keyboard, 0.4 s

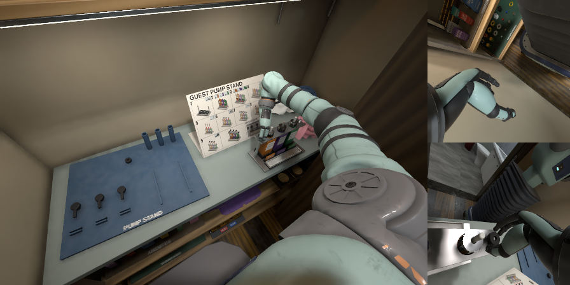R 209 503 504, -1 100 0, -26 0 -96, 32, tips 13 17 105, 20 61 106, 5 62 106. L -288 871 -236, 5 85 -53, 41 -50 -76, 39, tips 13 -4 104, 12 -75 105, 6 -36 62. Base. Head -31 46. Camera 1483, 1 74 67, 100 -2 0

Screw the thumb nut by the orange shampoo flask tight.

R> d1 x24 thumb 0 8 0 index -1 -9 0 middle 0 -7 0
